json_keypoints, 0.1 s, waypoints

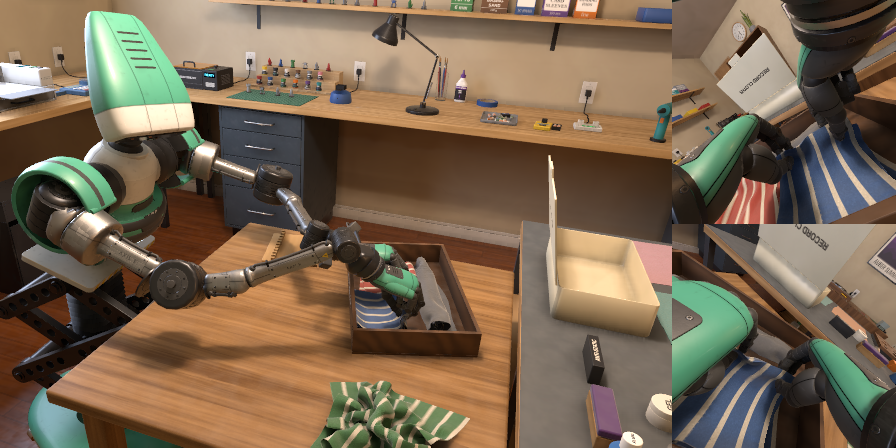R 794 -75 794, 11 13 -98, 96 24 14, 0, tips 16 42 122, 23 57 124, 6 57 124, -10 43 56, -22 42 51. L 772 9 801, 55 4 -83, -81 -20 -55, 0, tips 16 -40 123, 24 -55 125, 5 -55 125, -11 -43 56, -22 -42 51. Base. Camera 846 -1022 1425, -19 89 -42, 97 23 4
{"right": {"points": [780.5, -91.5, 912.3, 784.7, -77.8, 792.8, 803.9, -72.9, 795.6], "thumb": [15.9, 42.0, 122.5], "index": [23.2, 56.8, 124.5], "middle": [6.4, 56.8, 124.1], "ring": [-10.2, 43.1, 55.7], "little": [-22.1, 41.6, 50.6]}, "left": {"points": [706.1, 4.2, 900.9, 764.0, 7.2, 795.3, 780.2, 11.2, 806.2], "thumb": [16.2, -39.9, 122.9], "index": [23.7, -54.9, 125.1], "middle": [5.3, -54.6, 124.9], "ring": [-10.5, -42.5, 55.9], "little": [-22.0, -42.2, 51.1]}, "base": [0.0, 0.0, 0.000]}

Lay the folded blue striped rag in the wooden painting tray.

{"right": {"points": [793.2, -95.2, 899.3, 799.4, -74.7, 780.8, 818.5, -69.7, 784.4], "thumb": [16.8, 54.7, 117.4], "index": [22.0, 49.7, 121.7], "middle": [5.9, 50.8, 121.1], "ring": [-10.7, 42.6, 56.2], "little": [-21.6, 41.7, 51.0]}, "left": {"points": [720.1, 14.8, 885.4, 779.1, 10.9, 780.5, 795.4, 14.8, 791.4], "thumb": [17.2, -54.5, 117.1], "index": [21.9, -46.8, 121.9], "middle": [5.2, -47.3, 121.3], "ring": [-9.8, -42.0, 56.4], "little": [-21.6, -42.1, 51.1]}}
